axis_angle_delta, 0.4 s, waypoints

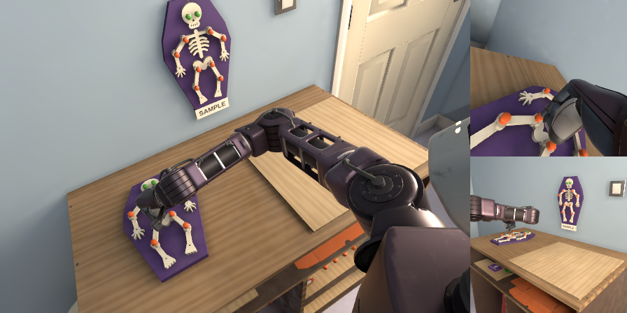R 553 -281 63, 16 -1 -99, 93 -35 15, 0, tips 18 37 68, 14 40 105, 5 37 62, -8 34 56, -19 33 51. Base. Camera 219 83 640, 17 -70 -69, -99 -11 -13

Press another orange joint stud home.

position: 0.0 -0.3 -2.2; rotation: -0.68 0.14 -0.72 0.7; thumb: 0.0 0.1 0.0; index: 0.0 -0.1 0.0; middle: 0.0 0.0 0.1; ring: 0.0 0.0 0.0; little: 0.0 0.0 0.0
base: 0.0 0.0 0.0
